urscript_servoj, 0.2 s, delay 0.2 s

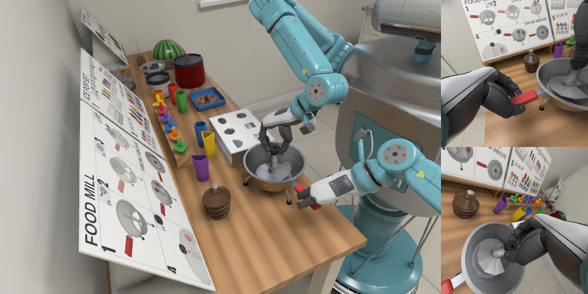R joints 148 13 -117 121 106 -93 157, 436 -124 926, 0 1 -100, 43 -90 -1, 22, tips 15 27 124, 24 64 125, 6 64 125. L joints 100 41 -90 141 41 -73 115, 443 27 875, -1 -50 -87, -100 2 0, 19, tips 15 -27 125, 24 -61 126, 6 -61 125. Torso joints 163. Base. Camera 798 333 1404, -31 -71 -63, -89 46 -8
servoj([2.5776, 0.2306, -2.0434, 2.1074, 1.8545, -1.6221, 2.7420]) # right
rq_move(198) # right
set_thumb([0.015, 0.027, 0.124]) # right
set_index([0.024, 0.064, 0.125]) # right
set_middle([0.006, 0.064, 0.125]) # right
servoj([1.7416, 0.7220, -1.5702, 2.4674, 0.7139, -1.2772, 2.0111]) # left
rq_move(206) # left
set_thumb([0.015, -0.027, 0.125]) # left
set_index([0.024, -0.061, 0.126]) # left
set_middle([0.006, -0.061, 0.125]) # left
set_torso([0.163])
set_base([0.000, 0.000, 0.0000])

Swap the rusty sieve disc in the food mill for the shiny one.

servoj([2.5547, 0.1629, -2.0847, 1.9472, 2.0435, -1.6838, 2.9452]) # right
rq_move(237) # right
set_thumb([0.016, 0.040, 0.120]) # right
set_index([0.023, 0.058, 0.124]) # right
set_middle([0.006, 0.057, 0.123]) # right
servoj([1.7414, 0.7233, -1.5702, 2.4679, 0.7140, -1.2757, 2.0101]) # left
rq_move(244) # left
set_thumb([0.017, -0.047, 0.119]) # left
set_index([0.023, -0.051, 0.123]) # left
set_middle([0.006, -0.052, 0.121]) # left
set_base([0.000, 0.000, 0.0001])
